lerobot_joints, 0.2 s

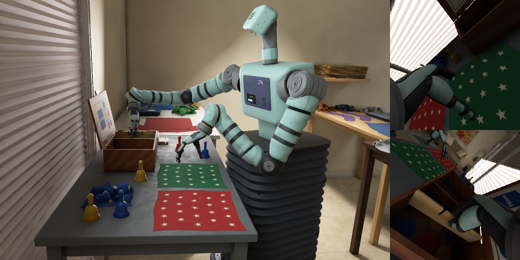R joints 39 58 -15 73 127 -95 -36, 533 -366 101, 0 9 -100, 38 92 8, 0, tips 10 33 103, 17 42 105, 1 45 105. L joints 26 -1 -40 118 30 -133 89, 405 -2 80, 0 0 -100, -100 0 0, 81, tips 13 10 103, 18 -89 104, 3 -89 105. Torso joints 215. Base. Camera 874 1062 478, -40 -88 -24, -91 41 3
{"right_j1.pos": 38.7, "right_j2.pos": 58.2, "right_j3.pos": -15.2, "right_j4.pos": 72.5, "right_j5.pos": 127.1, "right_j6.pos": -94.6, "right_j7.pos": -36.4, "right_grip.pos": 0, "right_thumb_x.pos": 9.9, "right_thumb_y.pos": 32.8, "right_thumb_z.pos": 103.5, "right_index_x.pos": 16.9, "right_index_y.pos": 41.7, "right_index_z.pos": 105.0, "right_middle_x.pos": 0.8, "right_middle_y.pos": 44.9, "right_middle_z.pos": 105.0, "left_j1.pos": 26.2, "left_j2.pos": -1.4, "left_j3.pos": -40.2, "left_j4.pos": 118.0, "left_j5.pos": 30.4, "left_j6.pos": -132.5, "left_j7.pos": 89.0, "left_grip.pos": 100, "left_thumb_x.pos": 12.7, "left_thumb_y.pos": 10.3, "left_thumb_z.pos": 103.3, "left_index_x.pos": 17.8, "left_index_y.pos": -89.0, "left_index_z.pos": 104.3, "left_middle_x.pos": 3.5, "left_middle_y.pos": -89.5, "left_middle_z.pos": 105.3, "t1.pos": 215.3, "forward.pos": 0.0, "left.pos": 0.0, "turn_left.pos": 0.0}

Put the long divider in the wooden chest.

{"right_j1.pos": 38.3, "right_j2.pos": 57.7, "right_j3.pos": -15.2, "right_j4.pos": 72.3, "right_j5.pos": 126.5, "right_j6.pos": -94.2, "right_j7.pos": -37.0, "right_grip.pos": 0, "right_thumb_x.pos": 16.8, "right_thumb_y.pos": 62.7, "right_thumb_z.pos": 87.3, "right_index_x.pos": 16.1, "right_index_y.pos": 19.0, "right_index_z.pos": 91.3, "right_middle_x.pos": 3.9, "right_middle_y.pos": 32.0, "right_middle_z.pos": 98.1, "left_j1.pos": 26.2, "left_j2.pos": -1.4, "left_j3.pos": -40.2, "left_j4.pos": 118.0, "left_j5.pos": 30.4, "left_j6.pos": -132.5, "left_j7.pos": 89.0, "left_grip.pos": 100, "left_thumb_x.pos": 12.7, "left_thumb_y.pos": 10.3, "left_thumb_z.pos": 103.3, "left_index_x.pos": 17.8, "left_index_y.pos": -89.0, "left_index_z.pos": 104.3, "left_middle_x.pos": 3.5, "left_middle_y.pos": -89.5, "left_middle_z.pos": 105.3, "t1.pos": 215.3, "forward.pos": 0.0, "left.pos": 0.0, "turn_left.pos": 0.0}
